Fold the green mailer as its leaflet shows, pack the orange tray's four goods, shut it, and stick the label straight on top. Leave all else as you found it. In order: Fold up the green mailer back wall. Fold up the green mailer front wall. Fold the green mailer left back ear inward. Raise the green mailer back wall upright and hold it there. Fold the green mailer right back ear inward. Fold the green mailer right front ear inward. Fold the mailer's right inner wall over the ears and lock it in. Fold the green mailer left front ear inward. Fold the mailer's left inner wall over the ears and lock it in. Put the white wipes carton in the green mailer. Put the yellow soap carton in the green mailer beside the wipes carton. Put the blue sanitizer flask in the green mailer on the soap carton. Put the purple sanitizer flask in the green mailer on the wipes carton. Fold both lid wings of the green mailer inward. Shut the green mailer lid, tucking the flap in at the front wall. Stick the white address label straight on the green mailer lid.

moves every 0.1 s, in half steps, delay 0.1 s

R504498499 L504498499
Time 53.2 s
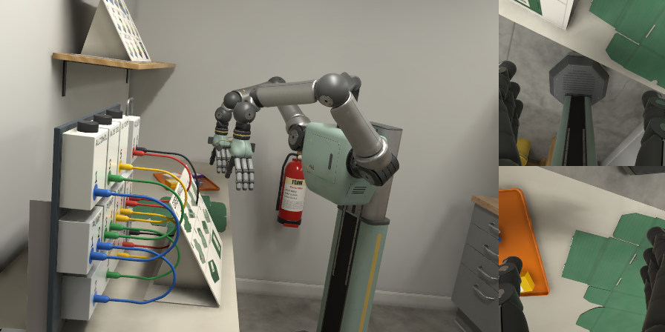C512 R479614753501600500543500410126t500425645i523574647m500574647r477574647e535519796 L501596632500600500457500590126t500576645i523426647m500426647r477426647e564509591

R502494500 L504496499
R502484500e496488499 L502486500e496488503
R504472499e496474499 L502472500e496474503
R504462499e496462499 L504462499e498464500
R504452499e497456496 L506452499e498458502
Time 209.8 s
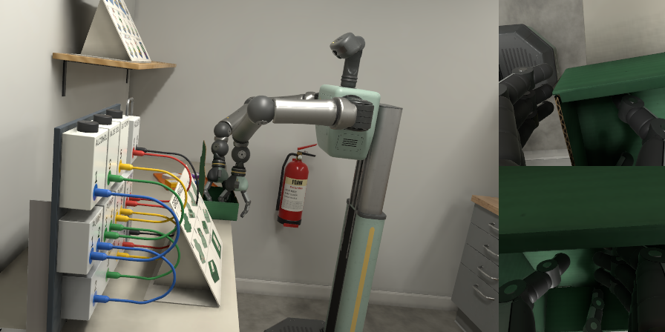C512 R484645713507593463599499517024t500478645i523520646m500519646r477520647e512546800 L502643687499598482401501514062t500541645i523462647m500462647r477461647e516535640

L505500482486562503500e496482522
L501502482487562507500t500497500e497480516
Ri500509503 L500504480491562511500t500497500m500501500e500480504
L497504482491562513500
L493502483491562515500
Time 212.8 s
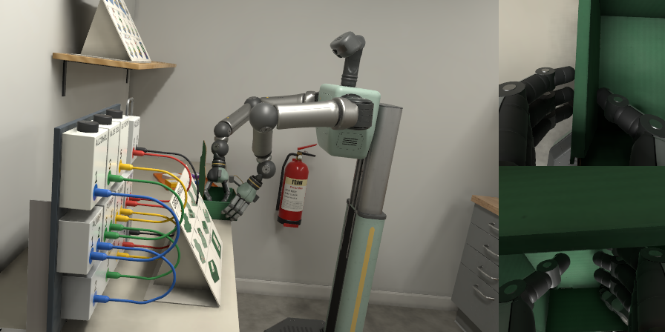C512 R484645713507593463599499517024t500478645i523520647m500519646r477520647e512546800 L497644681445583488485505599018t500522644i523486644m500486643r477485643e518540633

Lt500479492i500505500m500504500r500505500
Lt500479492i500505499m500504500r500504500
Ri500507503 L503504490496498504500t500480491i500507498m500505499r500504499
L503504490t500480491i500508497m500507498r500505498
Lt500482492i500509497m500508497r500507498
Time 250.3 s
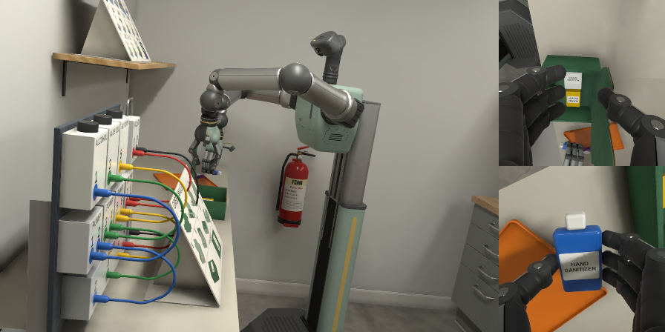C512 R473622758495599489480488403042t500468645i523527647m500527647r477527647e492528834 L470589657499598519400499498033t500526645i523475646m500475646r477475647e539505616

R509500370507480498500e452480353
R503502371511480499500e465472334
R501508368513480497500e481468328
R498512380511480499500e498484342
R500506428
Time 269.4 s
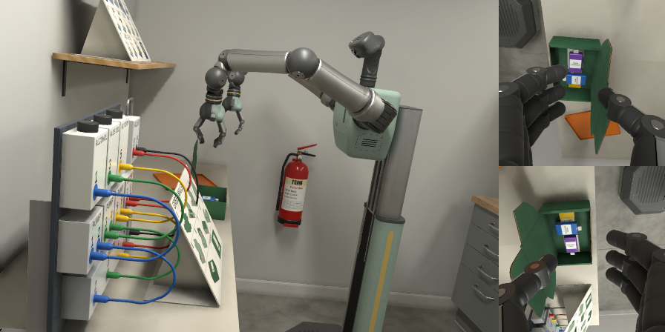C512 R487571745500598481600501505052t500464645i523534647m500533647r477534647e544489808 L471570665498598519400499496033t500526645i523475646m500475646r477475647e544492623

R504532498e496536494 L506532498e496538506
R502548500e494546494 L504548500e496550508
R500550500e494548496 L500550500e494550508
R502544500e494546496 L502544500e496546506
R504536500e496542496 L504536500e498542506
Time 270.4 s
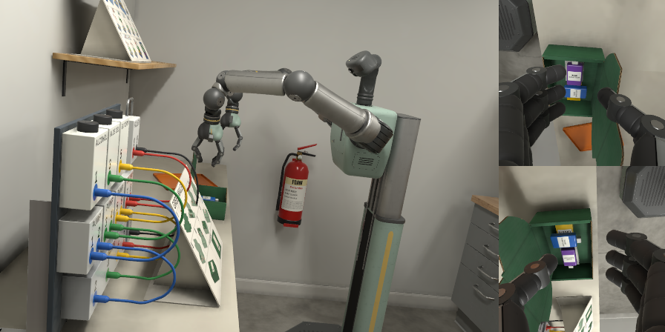C512 R487589745500598481600501505052t500464645i523534647m500533647r477534647e544508808 L472588665498598519400499496033t500526645i523475646m500475646r477475647e544510623

hold
hold
R458496506496500506500t500502500i500499500m500498500r500498500 L484500501500496500500
R413494509493500512500t500505500i500495500m500494500r500495500 L464502502500494500500
R393498510498500506500t500505500r500495500 L456510505500494500500
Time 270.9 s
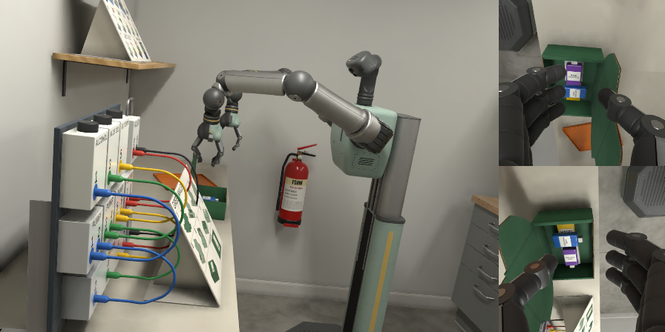C512 R484589745499598480600502505051t500464645i523534647m500533647r477533647e544508807 L470588665498598519400499494033t500526645i523475646m500475646r477475647e543510625

R396508504502500498500t500505500i500495500m500494500r500495500 L457516510500496500500
R405524484504500494500t500505500i500495500r500495500 L463522510500498500500
R424536472504500496500t500502500i500499500r500499500e452544355 L469524510
R457524478t500506499i500497499m500497499r500497499e473534406 L484514505
R490504491502500502500t500503500i500498500m500499500r500498500e490514461 L500502502
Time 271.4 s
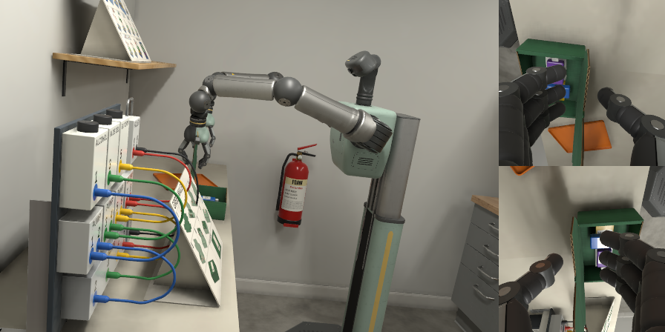C512 R455595743501598481600500505038t500471645i523527647m500526647r477527647e531515776 L457593667498598519400500491033t500526645i523475646m500475646r477475647e536518642

Rt500503499m500498499
Rt500501500m500501500
Rt500499500
Rt500499500m500501500
R502504498 L504502498
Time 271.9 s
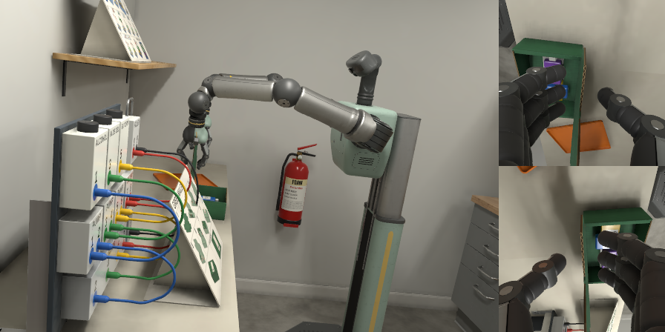C512 R455595743500598481600501505034t500474645i523525647m500525646r477525647e531515776 L458593668498598519400499491033t500526645i523475646m500475646r477475647e536517642

R504502498 L506500498
hold
hold
L506500498
hold
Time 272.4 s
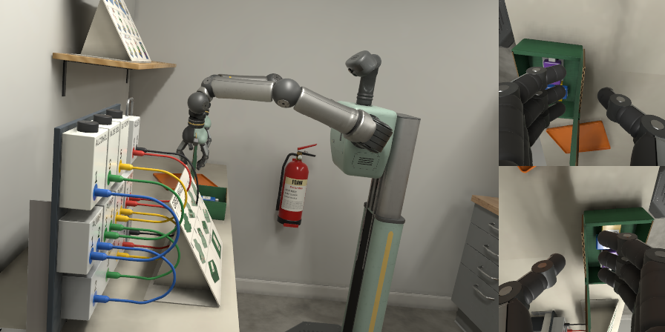C512 R455595742500598481600501505035t500473645i523525647m500525646r477525647e531515776 L458593667498598519400499491033t500526645i523475646m500475646r477475647e536517642

R506514496t500503500i500496500m500497500r500496500 L504514502500502500500t500497500i500503500m500503500r500503500
R509540490500498500500t500504500i500495500m500496500r500495500 L504538508500506500500t500495500i500505500m500505500r500505500
R507558486t500504500i500495500m500496500r500495500 L503558512500506500500r500505500
R505562488t500504500i500495500m500496500r500495500 L503564512500504500500t500495500i500505500m500505500r500505500
R503546490t500504500i500495500m500496500r500495500 L503548510t500495500i500505500m500505500r500505500
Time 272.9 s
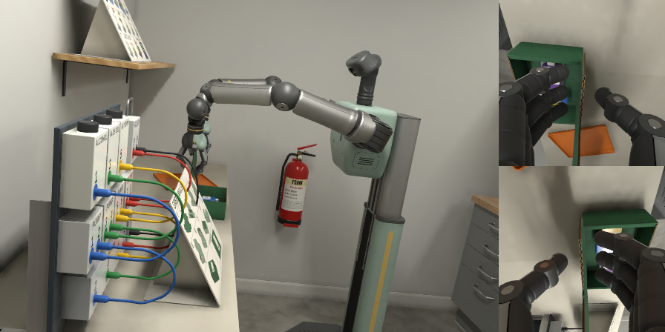C512 R455604740500598481600501506028t500476645i523520647m500521646r477520647e529521777 L457603669499598519400500495025t500522645i523479646m500479646r477480647e534523642

R504522496t500504500i500495500m500496500r500495500 L504520504t500495500i500505500m500505500r500505500
Rt500504500i500495500m500496500r500494500 Lt500495500i500505500m500505500r500505500
Rt500504500i500495500m500496500r500494500 Lt500495500i500505500m500505500r500505500
Rt500504500i500495500m500496500r500494500 Lt500495500i500505500m500505500r500505500
Rt500504500i500495500m500496500r500494500 Lt500495500i500505500m500505500r500505500
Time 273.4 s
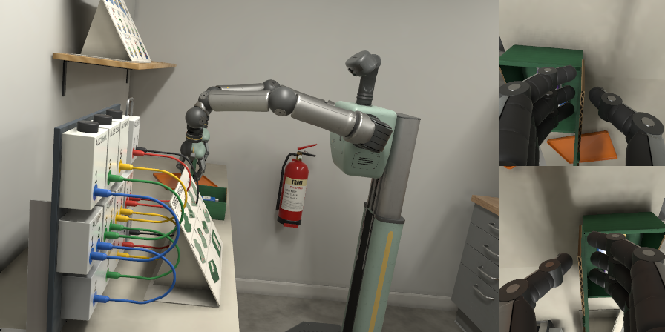C512 R456609739500598481600501506017t500481645i523514647m500516646r477513647e529522777 L457607670499598519400499495012t500516645i523486646m500486647r477486647e534525642

Rt500504500i500495500m500496500r500494500 Lt500495500i500505500m500505500r500505500
Rt500504501i500495500m500496501r500494500 Lt500495500i500505500m500505500r500505500
Rt500504500i500495500m500495500 Lt500495500i500505500m500505500r500505500
Rt500505500i500496500m500495500r500499499 Lt500495498i500502499m500502499r500503499
Rt500505500m500494500 Lt500483491i500508496m500508496r500508496
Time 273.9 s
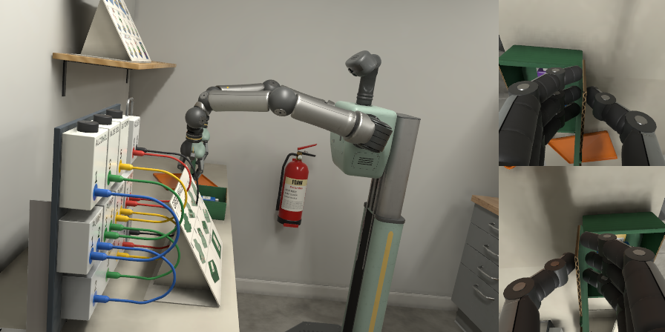C512 R455609739500598481600501506006t500487645i523507647m500511647r477506647e529523777 L457607670499598519400499495001t500511645i523492647m500492647r477493647e534525642

Rt500505498i500496498m500497499r500495498 Lt500472482i500514492m500514492r500514492
Rt500517491i500489495m500492496r500487495 Lt500470479i500517491m500516491r500516491
Rt500527483i500483491m500487492r500481491 L506498498t500470480m500516492r500516492
Rt500530480i500482490m500485492r500480490 Lt500471481i500517492
R506494502t500530480i500481490r500480490
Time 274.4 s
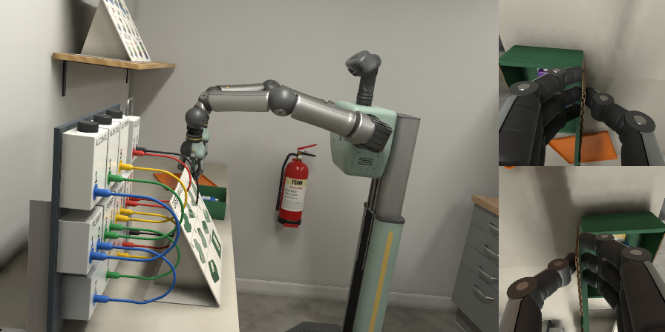C512 R455609739500598481600501506000t500490644i523505647m500505646r477505647e529523777 L457607670499598519400500495000t500508644i523493646m500494646r477494646e534525642

hold
R506496502
hold
hold
R514498501500528500500 L514500499500474500500
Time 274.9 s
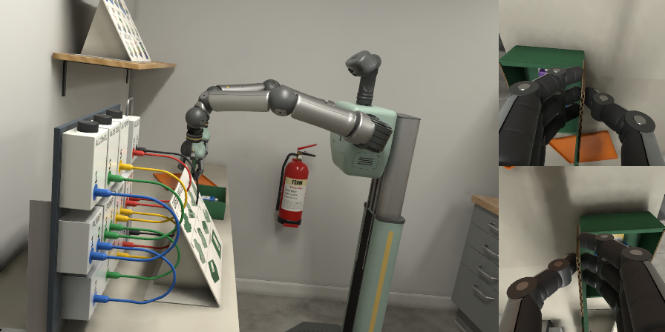C512 R456609739500598481600501506000t500490644i523505646m500505645r477504647e529522777 L457607670499598519400500495000t500508644i523493646m500494646r477494646e534525642

R522498499500554500500 L522500501500446500500
R526496497498564500500 L526496503500436502500
R526496496498566500500 L526496507500434502500
R525498491500568500500 L524498509500434500500i500515492r500518491
R523500489500568498500e501508512 L521500511500434498500
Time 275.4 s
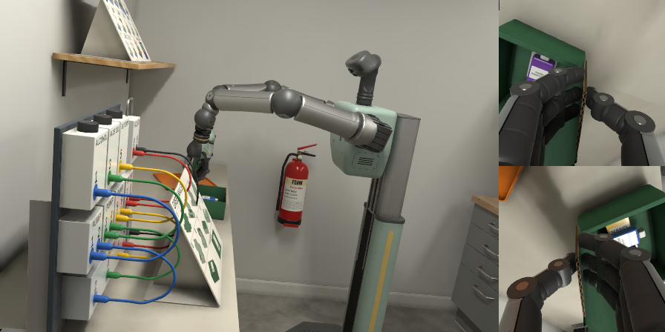C512 R461608738490598483590501456000t500490644i523504646m500505645r477505647e531524791 L462607671489598517415499448000t500508644i523495646m500494646r477493646e537526626

R519500487498566498500m500487494r500479489e500504502 L519500513500434500500
R517496485498566500500 L517498517500434500500e500492508
R517496483500566500500 L515496519500434500500e497484522
R515496481500568500500e494496472 L513496521500434500500e494486530
R511498479500568500500e494484460 L509498521500434500500e490490539
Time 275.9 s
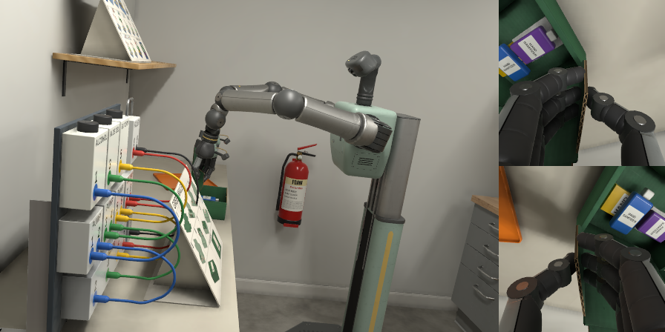C512 R465609734482598491547500412000t500490644i523504646m500505646r477505647e531524791 L465607676481598508461500408000t500508644i523495645m500494646r477493646e537524627

R509498478498566500500e494484458 L507498520500436500500e490494541
R511500481498562504500e494502472 L511500519502440506500
R517504483497552512500i500483491r500478488e494516492 L519504515501450516500
R531514492498530528500 L534512508500470530500
R546522501499510544500 L546520503497490544500i500514493r500520490
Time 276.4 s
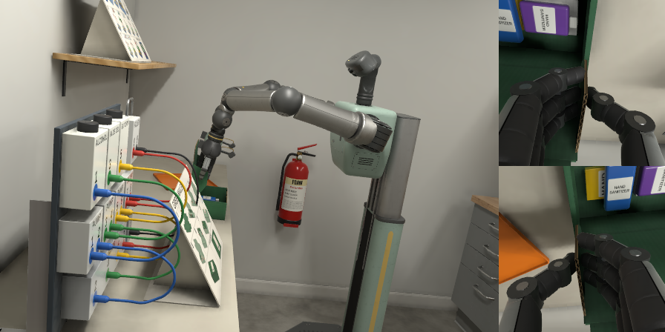C512 R467609730475597500498499400000t500490644i523504646m500505646r477505647e530523786 L467608680475597498510501400000t500508644i523495645m500494646r477492646e536524630

R554532505499502554500 L552530501497498554500
R552544505499502560500 L552540501499500560500
R548554505498502564500 L548548499498500562500
R542560506500500564500e482560469 L542554498496502564500e483554519
R532552506501498552500 L532546500497502552500
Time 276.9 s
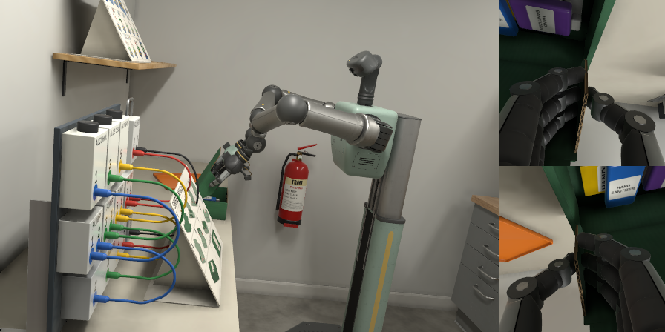C512 R479619730426568499495494400000t500490644i523504646m500505646r477506647e530534794 L480618681427568495512506401000t500508644i523495645m500494646r477492647e538534621

R516528503501498526500t500529481r500476487 L516524499499502526500
hold
R504504502502502500500
L504500500500498500500
hold
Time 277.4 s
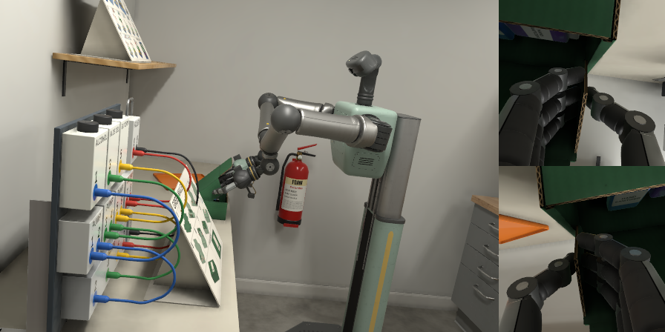C512 R482623730415553498498493400000t500490644i523504646m500505646r477505647e529539791 L482622681416554496509506401000t500508644i523495645m500494646r477492646e536538623

hold
hold
R504500502t500517491i500491496m500493497r500486494
Rt500502500i500499500m500499500r500499500
R506500502500500500500t500499500i500501500m500501500r500501500
R506500502498496500500 Li500513494r500521489
